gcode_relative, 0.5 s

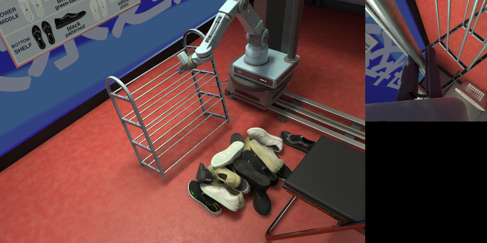R 655 -113 553, 31 -69 -65, 2 69 -72, 9. Base. Camera 1733 1012 1593, -50 -54 -67, -66 74 -10

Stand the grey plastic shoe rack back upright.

G91 G1 X0.2 Y46.2 Z-10.3 A0.5 B0.3 C0.0 S0.0
